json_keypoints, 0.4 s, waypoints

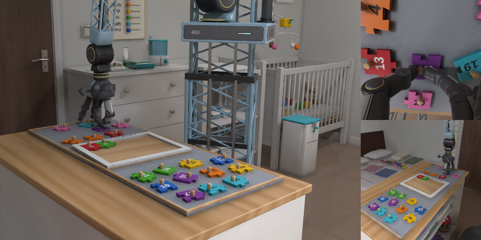R 406 -374 42, -1 0 -100, -47 -88 0, 6, tips 0 -17 175, 30 113 167, 0 13 178, -30 113 167. Base. Camera 1973 451 480, -93 -29 -24, -30 95 1
{"arm": {"points": [406.8, -373.8, 162.1, 412.1, -362.1, 42.1, 399.8, -385.4, 42.1], "thumb": [0.0, -16.5, 175.3], "index": [30.3, 113.1, 166.7], "middle": [0.0, 13.1, 177.7], "ring": [-30.3, 113.1, 166.7]}, "base": [0.0, 0.0, 0.000]}

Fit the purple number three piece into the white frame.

{"arm": {"points": [413.6, -367.4, 203.9, 416.3, -357.9, 83.9, 409.6, -376.8, 83.9], "thumb": [0.0, -10.0, 172.3], "index": [30.3, 103.8, 172.1], "middle": [0.0, 2.3, 172.9], "ring": [-30.3, 103.8, 172.1]}, "base": [0.1, 0.0, 0.000]}
